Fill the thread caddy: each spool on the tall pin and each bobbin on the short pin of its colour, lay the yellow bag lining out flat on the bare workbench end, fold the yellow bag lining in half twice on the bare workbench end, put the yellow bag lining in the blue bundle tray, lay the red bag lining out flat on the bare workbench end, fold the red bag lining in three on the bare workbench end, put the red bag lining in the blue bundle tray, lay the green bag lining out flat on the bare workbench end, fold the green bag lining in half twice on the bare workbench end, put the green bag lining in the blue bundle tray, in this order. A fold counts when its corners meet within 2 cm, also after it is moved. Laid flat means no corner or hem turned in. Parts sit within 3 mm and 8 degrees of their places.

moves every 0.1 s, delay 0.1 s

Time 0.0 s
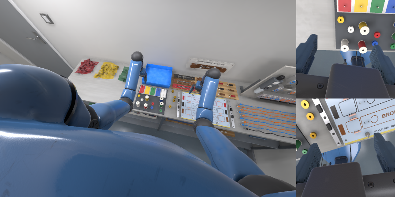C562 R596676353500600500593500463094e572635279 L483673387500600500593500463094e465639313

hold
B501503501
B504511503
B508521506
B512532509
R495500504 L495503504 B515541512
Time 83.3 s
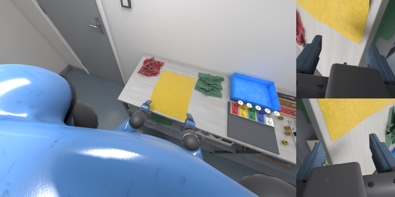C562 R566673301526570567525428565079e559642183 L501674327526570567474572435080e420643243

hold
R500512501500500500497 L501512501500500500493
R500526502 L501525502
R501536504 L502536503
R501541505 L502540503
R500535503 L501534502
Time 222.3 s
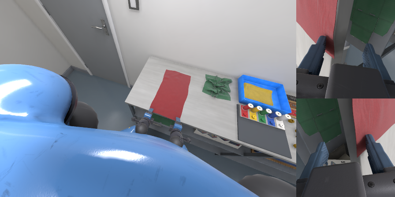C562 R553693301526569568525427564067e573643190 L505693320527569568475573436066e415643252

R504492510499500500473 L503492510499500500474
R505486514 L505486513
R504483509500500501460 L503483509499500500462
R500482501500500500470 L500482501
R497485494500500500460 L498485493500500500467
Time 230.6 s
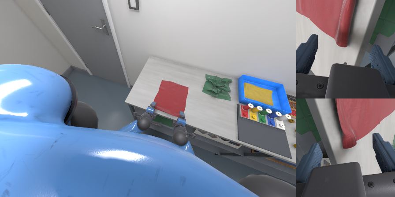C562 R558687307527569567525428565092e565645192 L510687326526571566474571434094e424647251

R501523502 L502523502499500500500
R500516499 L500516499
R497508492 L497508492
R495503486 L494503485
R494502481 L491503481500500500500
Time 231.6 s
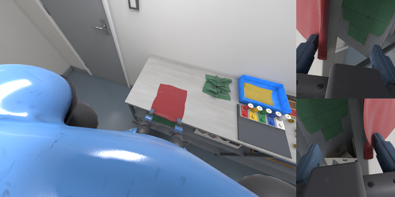C562 R554695298527569568525427564092e574642188 L506695317527568568475573436092e414643256

R507488518499500501460 L506490516498500501464
R507486518499500500460 L506489518498500501468
R504484511500500500466 L504486512
R500483502500500500463 L501484503499500500480
R498484495 L498483495
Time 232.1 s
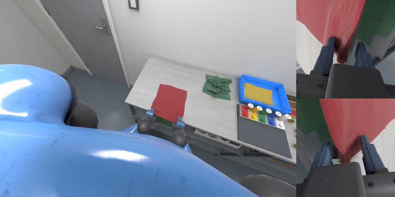C562 R557688304526569567526428565036e567644189 L509688323526570567474572435031e420645252

R497488491500500500471 L496487491500500500476
R496495490 L496495491
R497502492 L497501492
R499503496
L500501499
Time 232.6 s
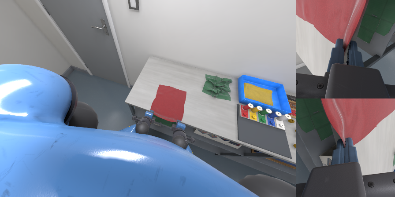C562 R556685301526569567525428564002e571642187 L507685319527569567475572435011e416644254

hold
hold
L500500500
R500500500 L500499501
R502493506497500501500 L502491506498500501500
R504483513495500502500 L504482512495500502500
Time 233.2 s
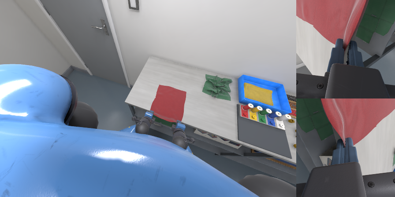C562 R556683302526570566526429566002e569643188 L507683320526570566474571435011e417644253

R508470524491501503500 L507472521491500504500
R511462532488501504500 L510465530488500505500
R513462539485500506500 L513464537486499506500
R514467543483500506500 L514468541484499506500
R516475547482500507500 L516476544482500507500
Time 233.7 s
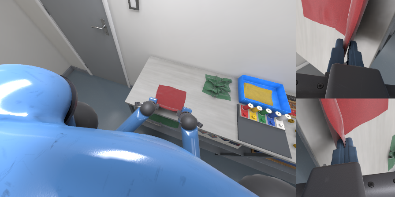C562 R562665319519586548531448580002e555653221 L513666337519586548469552420011e449653263

R517484548482500507500 L516484547482500507500
R517498549482500507500 L516497548483500507500
R517511549482500506500 L515511547483500507500
R515519545483500506500 L513519542484500506500
R512523539484500506500 L511522536485500506500
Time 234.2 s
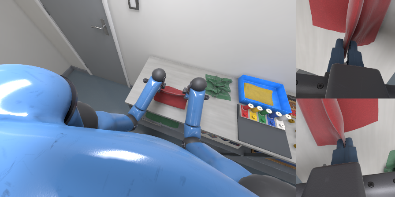C562 R571666345506599515536483592002e559645266 L521667362506598516464517408011e475646295

R508521528487500505500 L508519526488500505500
R505515518491500504500 L506514516492500503500
R503508508495501502500 L503508507496499501500
R500502501
L500499499500500500500
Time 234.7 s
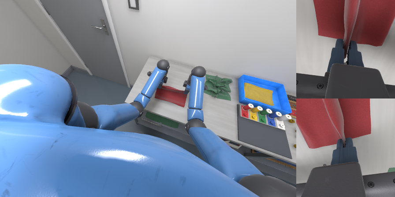C562 R574673354500600500537500593002e562637279 L524674370501600502464502407011e481640306

R499500499
hold
hold
hold
R500501500 L500500501
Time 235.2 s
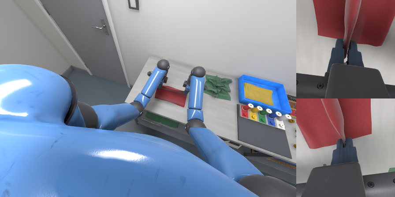C562 R574674354500600500537500593002e562637278 L524673370501600502464502407011e481639306

hold
L500500500
hold
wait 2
R503506506 L502506506
R506513512 L505513513499500501500
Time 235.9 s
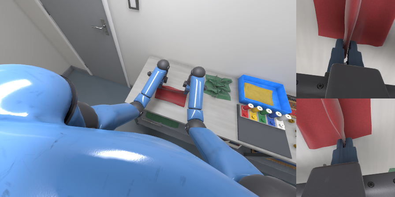C562 R575675356500600500537500593002e563636280 L525675372501600502463502407011e481639308

R508518517 L507518519
R508520519501500500524 L508520521499500500515
R506518516 L506518517
R504513511 L504513511
R503505506 L502506505
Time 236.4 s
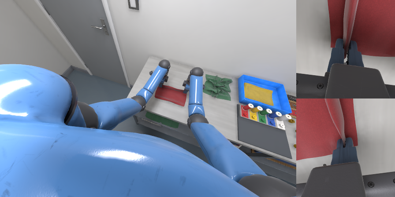C562 R578685364500600500537500593016e564632285 L528684381500600499464499407017e485633314

L501501501
R500497500 L500498500
R500497501 L500497501
R503494508 L503494508
R505490512 L507490512500500500534
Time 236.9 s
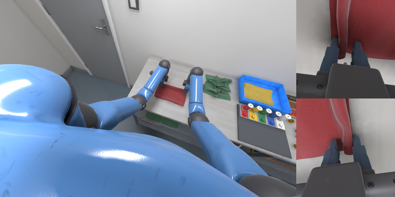C562 R579683366500600501537499593026e565630287 L529683383500600500463500407026e486632316

R501483498502500499500 L513485499
R495476479505500498500 L518482480
R492477465508500497500 L523485468
R490483455510500496500 L529493462
R489489451511500496540 L532501461
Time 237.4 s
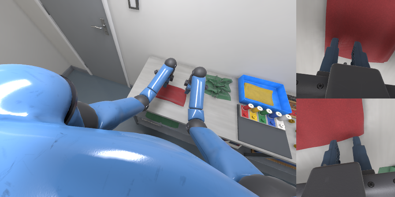C562 R577673355505599512537487592026e562641273 L540677372500600500463500407030e490633311

R486492448513500495540 L527511468
R482495444515500494540 L520520477
R478498443518500493540 L511523486
R475501445519500492540 L504519495
R474504448519500492540 L500513498500498500500
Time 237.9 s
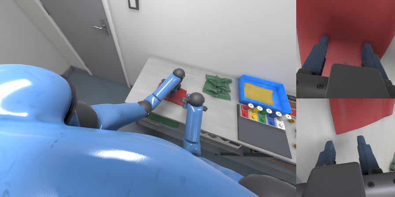C562 R566671325516590541533456583055e554653229 L549686361500600500464500407060e493635305

R474505453519500492539 L499506498500494500500
R478504462517500494500 L498503496500488500500
R485503474512499496500 L497503494500482500500
R491503486507499498500 L496503492500475500500
R496502495 L495503491500469500500
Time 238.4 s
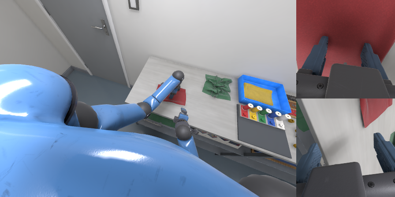C562 R556673308525573563527432568094e563647196 L548687359500600500490500400060e491637304

L494503489500465500500
L494503487500462500500
L494503486500460500500
L495503486500460500500
L495503487500460500500
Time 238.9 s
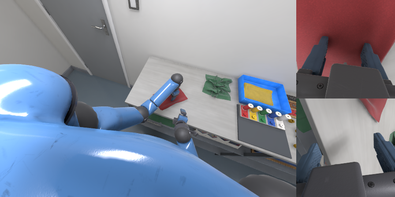C562 R556673307525573563527432568094e564647196 L546687353501600501557500418060e488641299

L494503487499460501500
L494503487499460501500
L494503487500460500500
L494503487500460500500
L494503486500460500500
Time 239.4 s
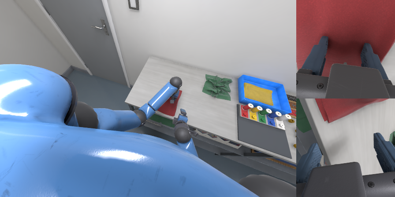C562 R556673307525573563527432568094e564647196 L543687345500600501599500487060e484644294

L494503486500460500500
L494503487499460500500
L494503487499460500500
L494503486499460500500
L494503487500461500500
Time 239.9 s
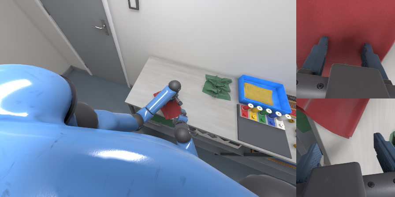C562 R556673307525573563527432568094e564647195 L540687338500600500582500558060e480647289

L495503488500463500500
L495503489500467500500
L496503490499472500500
L497503493499480500500
L497503495500486500500
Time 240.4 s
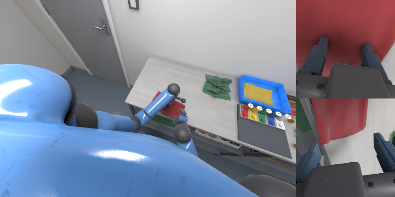C562 R556673307525573563527432568094e564647196 L538687334500600500546500589060e478648286

L498497497500492500500
L499488498
L495479498503499499534
L486474497509499497500
L475479495516499494500
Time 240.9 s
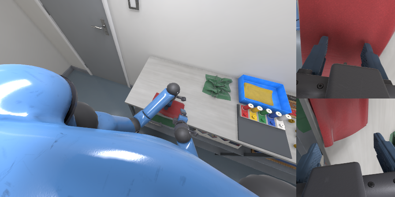C562 R556673307524574563527432568094e564647195 L535679332502600506538493592068e474649283

L465488492522499491500
L459493491526499490500
L458494491527499490500
L462494492525500490500
L469494493521500492500
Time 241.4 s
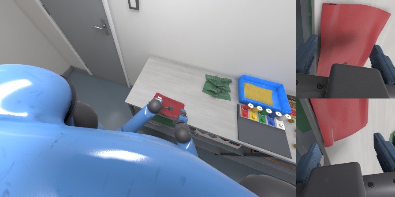C562 R556673307524573563527432568094e564647196 L513674328521582552531443577094e441652258

L477495495515499494500
L485497497510500496500
L491499498506500498500
hold
hold
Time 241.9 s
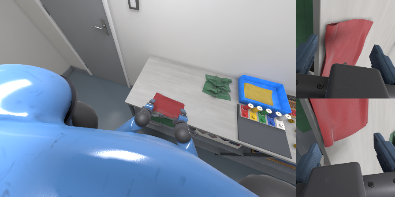C562 R556673307524573563527432568094e564647195 L507673326525573563527432568094e425647250

hold
hold
hold
R500499499 L499500500
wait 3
R499508499501500499500 L500508500501500500500
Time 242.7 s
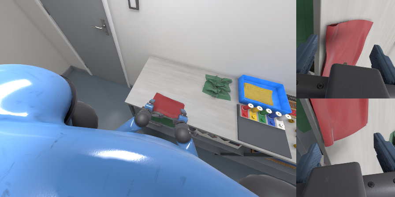C562 R556673307525573563527432568094e564647195 L507673326525574563527432568094e425647250

R498519498502500499500 L501519500502500499500
R498529498502500499500 L502530501503500499500
R498535497503500499500 L502536502503500499500
R498534497 L501534501502500499500
R498529498502500500500 L501528500502500499500
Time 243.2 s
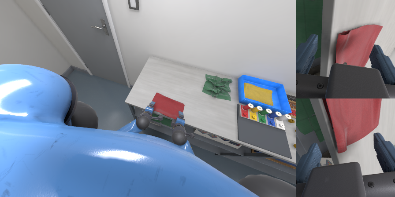C562 R555687306526570566526429566094e567645192 L508687327526570566526429566094e423646249

R499522499 L501522500
R500516499 L500516499
R498509495 L497508494
R496502490 L494503487
R495501486 L493501482
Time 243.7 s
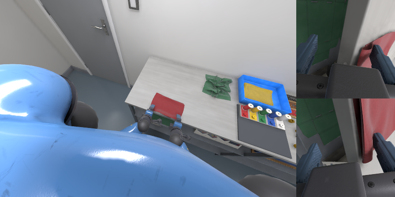C562 R554695304526569567526428564094e570644191 L507695324526569568525428564094e420645250

R495501485 L492501480
R495501486499500500500 L493501482
R496500489 L494500486
R499494496 L497494495
R502488505 L501488505
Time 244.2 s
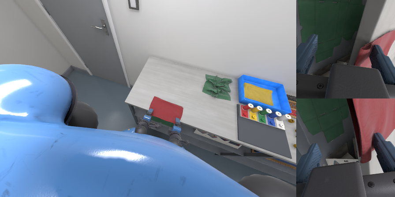C562 R552694298526569567525428564094e576642190 L504694317526569567525428564094e413642254

R507490518 L507489518
R511495528 L511495528
R511498527 L510498527
R508497520 L507497520
R503490510 L504490509
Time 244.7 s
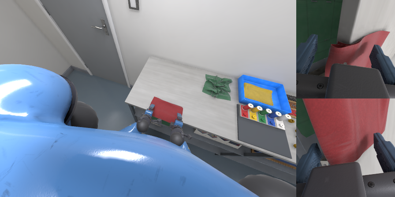C562 R556692309526570567526428565094e564646194 L508691328526570567525428565094e423646249

R500482501 L500482500
R498476495 L498476495
R498474493 L498474494
R499476496 L499476496
R500481500 L500481500
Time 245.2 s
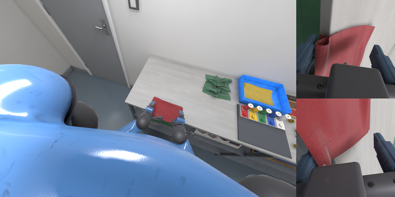C562 R556680309526570567526428565094e565646194 L508680327526569567525428565094e423646250

R500490502 L500490502
R500497501 L500497501
hold
hold
R500500499500500500460 L500500500500500500460
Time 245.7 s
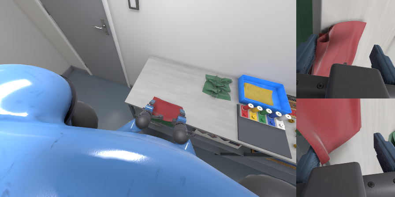C562 R556677309526570567526428565094e565646194 L508677327526569567525428565094e423646250

R500502499500500500460 L500501499500500500460
R499504497500500500460 L499504496500500500460
R498507494 L497507494
R497508492500500500460 L496509493500500500460
R497509492500500500460 L497509492500501500460
